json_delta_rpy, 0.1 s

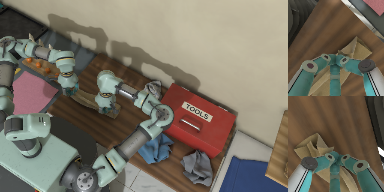R 384 -54 105, -11 0 -99, -56 83 6, 0, tips 0 -3 146, -3 7 146, -13 4 145. L 377 153 104, -11 -2 -99, 34 94 -5, 0, tips 0 7 145, 5 -2 147, -5 -5 146. Base. Camera -85 -412 1232, 49 18 -85, 49 -87 10

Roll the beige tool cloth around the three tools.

{"right": {"position": {"x": 6.4, "y": 1.0, "z": 0.8}, "grip": 0.22}, "left": {"position": {"x": 6.0, "y": 1.4, "z": 0.5}, "grip": 0.23}}
